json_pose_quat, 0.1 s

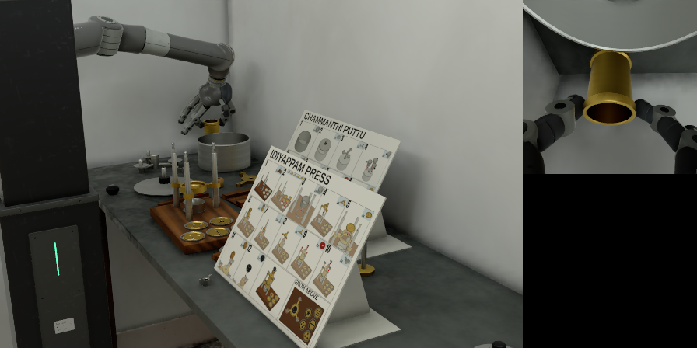R 498 -678 903, 50 -5 -87, 10 100 -1, 51, tips 0 -39 176, 30 104 173, 0 35 178, -30 99 174. Base. Camera -1766 257 1437, 86 -43 -29, -45 -89 -3
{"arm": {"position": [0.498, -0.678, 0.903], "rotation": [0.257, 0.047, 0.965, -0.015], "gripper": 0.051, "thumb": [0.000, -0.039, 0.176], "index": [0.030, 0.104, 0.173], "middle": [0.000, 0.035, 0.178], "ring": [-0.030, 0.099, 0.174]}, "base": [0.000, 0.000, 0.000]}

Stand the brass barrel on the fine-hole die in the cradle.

{"arm": {"position": [0.498, -0.677, 0.957], "rotation": [0.257, 0.047, 0.965, -0.014], "gripper": 0.036, "thumb": [0.000, -0.019, 0.171], "index": [0.030, 0.102, 0.174], "middle": [0.000, 0.005, 0.169], "ring": [-0.030, 0.095, 0.175]}}
